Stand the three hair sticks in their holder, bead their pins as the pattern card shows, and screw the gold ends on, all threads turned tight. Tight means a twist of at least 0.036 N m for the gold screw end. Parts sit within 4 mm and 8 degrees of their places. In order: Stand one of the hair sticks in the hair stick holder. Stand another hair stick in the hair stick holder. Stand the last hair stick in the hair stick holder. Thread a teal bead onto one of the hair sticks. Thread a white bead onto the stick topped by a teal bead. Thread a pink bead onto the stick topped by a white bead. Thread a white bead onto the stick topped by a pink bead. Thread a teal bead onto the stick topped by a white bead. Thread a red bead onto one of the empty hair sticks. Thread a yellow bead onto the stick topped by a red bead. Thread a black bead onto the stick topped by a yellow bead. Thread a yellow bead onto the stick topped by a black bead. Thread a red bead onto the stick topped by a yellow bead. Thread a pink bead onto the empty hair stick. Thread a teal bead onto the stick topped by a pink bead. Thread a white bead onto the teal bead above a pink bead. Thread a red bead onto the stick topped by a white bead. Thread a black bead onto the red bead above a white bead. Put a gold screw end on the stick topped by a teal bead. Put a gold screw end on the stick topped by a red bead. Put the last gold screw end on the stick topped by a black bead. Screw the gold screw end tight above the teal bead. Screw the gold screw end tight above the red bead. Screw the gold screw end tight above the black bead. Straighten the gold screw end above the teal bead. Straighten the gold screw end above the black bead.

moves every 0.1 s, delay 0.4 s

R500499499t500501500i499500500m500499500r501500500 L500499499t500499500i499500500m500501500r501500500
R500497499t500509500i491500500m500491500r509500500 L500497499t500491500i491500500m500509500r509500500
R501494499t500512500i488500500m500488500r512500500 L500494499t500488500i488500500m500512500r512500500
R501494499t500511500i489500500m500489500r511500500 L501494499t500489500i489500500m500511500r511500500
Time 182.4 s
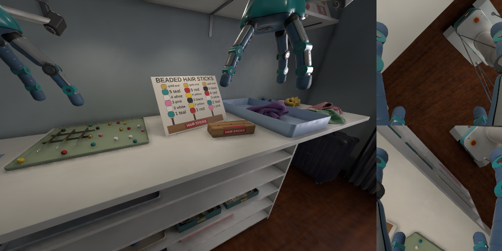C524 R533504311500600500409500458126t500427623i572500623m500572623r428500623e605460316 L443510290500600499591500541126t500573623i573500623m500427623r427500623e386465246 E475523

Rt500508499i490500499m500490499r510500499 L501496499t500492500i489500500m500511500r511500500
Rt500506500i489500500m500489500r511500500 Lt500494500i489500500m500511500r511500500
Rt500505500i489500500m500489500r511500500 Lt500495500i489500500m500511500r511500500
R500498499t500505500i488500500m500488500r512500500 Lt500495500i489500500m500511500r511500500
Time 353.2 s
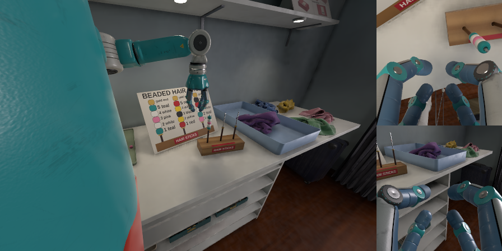C528 R556564253543500590564571469029t500478623i522500623m500521623r478500623e550547137 L507544368500600501565499576025t500519623i520500623m500480623r481500623e439498355 E558528

L450500480500498501500e453500470
L450500482e456504466
L449500492499498500500e459504463
L448499504499498500500
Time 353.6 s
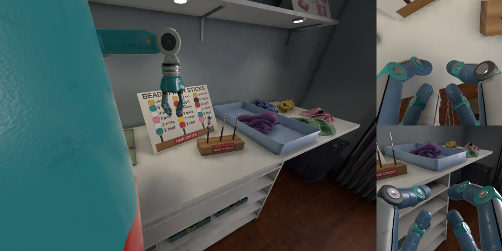C528 R556564253543500590564571469029t500478623i522500623m500521623r478500623e550547137 L485544359500600500563499578026t500520624i520500623m500480623r480500623e416488348 E558528

L448499516500497501500
L450500523
L451500527500498501500
L452499527500498500500
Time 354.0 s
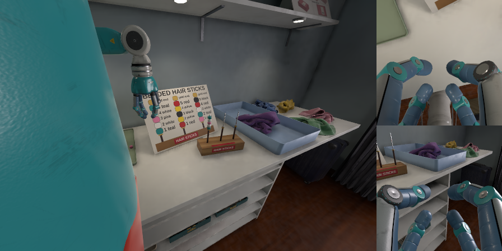C528 R556564253543500590564571469029t500478623i522500623m500521623r478500623e550547137 L464544354501600500561499580026t500520624i520500623m500480623r480500623e397489334 E558528

L452501527500497500500
L453505526500497501500
L460519522500498501500
L469534518
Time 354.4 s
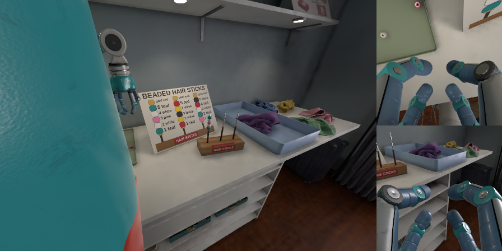C528 R556564253543500590564571469029t500478623i522500623m500521623r478500623e550547137 L442544364500600500558500582026t500520624i520500623m500480623r480500623e386490321 E558528

L475545514500498500500
L478548513
L479549512
L480549511501499500500
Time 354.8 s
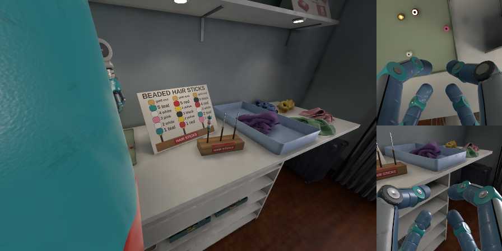C528 R556564253543500590564571469029t500478623i522500623m500521623r478500623e550547137 L424550374500600500555500584026t500520624i520500623m500480623r480500623e383490315 E558528

L482546511501498500500
L483540509
L489525506
L496509502
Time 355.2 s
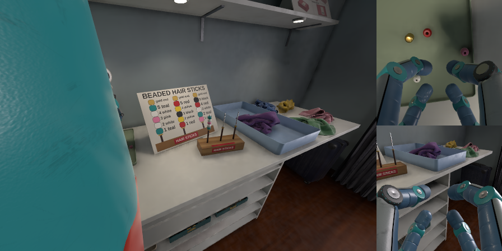C528 R556564253543500590564571469029t500478623i522500623m500521623r478500623e550547137 L414571380500600499554500584026t500520624i520500623m500480623r480500623e386498316 E558528

hold
hold
L500509500500499501500
L500519500
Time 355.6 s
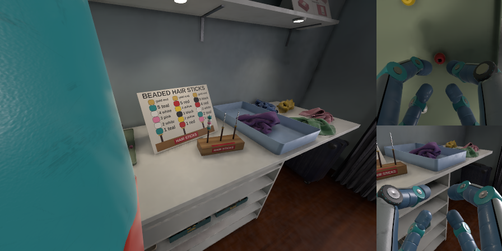C528 R556564253543500590564571469029t500478623i522500623m500521623r478500623e550547137 L408585383501600500552500585026t500520624i520500623m500480623r480500623e390506318 E558528

L500521500
L500517500
L500515500
L500514500
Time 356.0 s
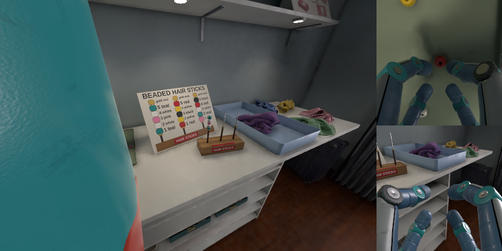C528 R556564253543500590564571469029t500478623i522500623m500521623r478500623e550547137 L408588383500600500552500586026t500520624i520500623m500480623r480500623e391507318 E558528

L500508500
hold
L500499500
hold
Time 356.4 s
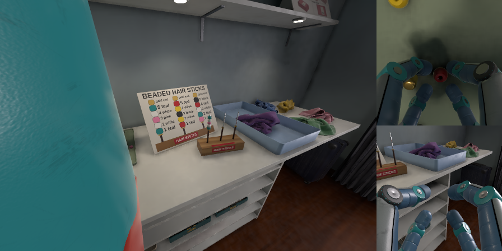C528 R556564253543500590564571469029t500478623i522500623m500521623r478500623e550547137 L408596383500600500552500586026t500520624i520500623m500480623r480500623e395512319 E558528

Lt500495500i495500500m500505500r504500500
Lt500494500r505500500
Lt500494500i494500500m500506500r505500500
Lt500494500i494500500m500506500r505500500
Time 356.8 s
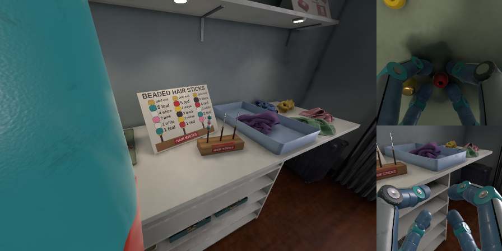C528 R556564253543500590564571469029t500478623i522500623m500521623r478500623e550547137 L408598383500600500552500586026t500520624i520500623m500480623r480500623e396513319 E558528

Lt500494500i494500500m500506500r505500500
Li494500500m500502500r505500500
Lt500496498i496500498m500505498r504500498
Lt500494496i492500495m500510495r508500495
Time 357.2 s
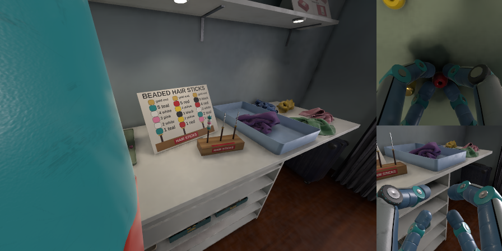C528 R556564253543500590564571469029t500478623i522500623m500521623r478500623e550547137 L408598383500600500552500586015t500514624i515500624m500485624r485500623e396513319 E558528

L500497499t500494496
L500483500m500509496
L500466500r507500497
L500454499
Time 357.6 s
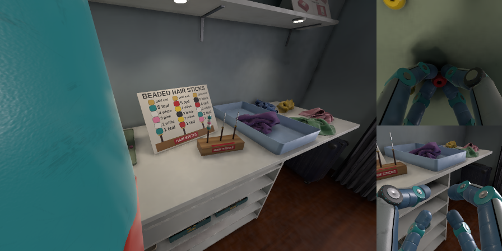C528 R556564253543500590564571469029t500478623i522500623m500521623r478500623e550547137 L408597383500600500552500586012t500512624i512500624m500486624r486500624e395513319 E558528

L501449498
L506449494
L513451488500501500500e486476492
L522457480
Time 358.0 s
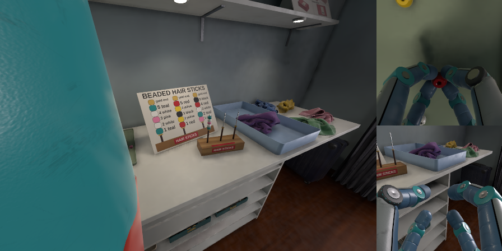C528 R556564253543500590564571469029t500478623i522500623m500521623r478500623e550547137 L408588383500600500552500586011t500512624i512500623m500487624r487500623e392509319 E558528

L528465473499501500500
L532469470e493497489
L533471470e496506489
L533471470500501500500e498503494
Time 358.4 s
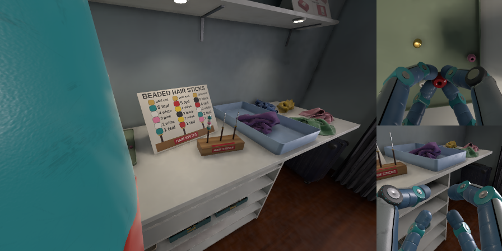C528 R556564253543500590564571469029t500478623i522500623m500521623r478500623e550547137 L412567379499600501552500585011t500512624i512500623m500487624r487500623e385497316 E558528

L535471471
L538474474
L543478480499501500500
L548483490
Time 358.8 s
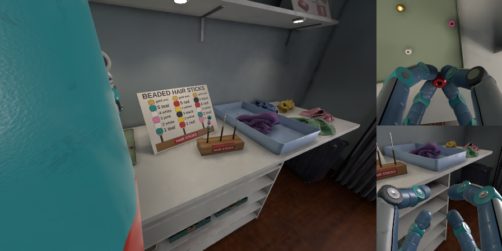C528 R556564253543500590564571469029t500478623i522500623m500521623r478500623e550547137 L426554367499600500553500585011t500512624i512500623m500487624r487500623e382494311 E558528

L551489498500501499500
L553494505500502499500
L552497509
L552498511
